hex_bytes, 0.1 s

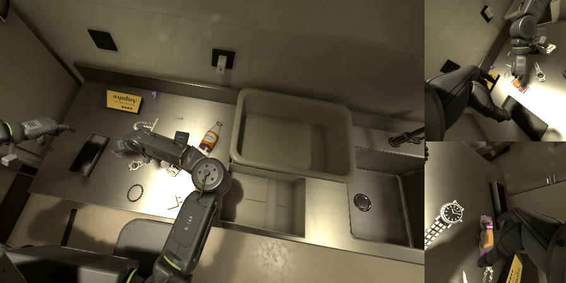R -320 808 303, -10 91 41, -97 0 -25, 59, tips 12 -10 103, 13 89 104, 5 36 66, -8 34 55, -18 33 50. L -449 612 250, 0 100 -1, -64 0 -77, 48, tips 13 2 104, 13 -80 105, 5 -37 62, -9 -34 55, -18 -33 50. Base. Camera 1666, 4 92 38, 100 -5 0

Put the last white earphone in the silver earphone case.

80080080080080080042380080080080080080080080080080080080080080080080080080080080080066D800800800800800800800800800800800800800800800800800800
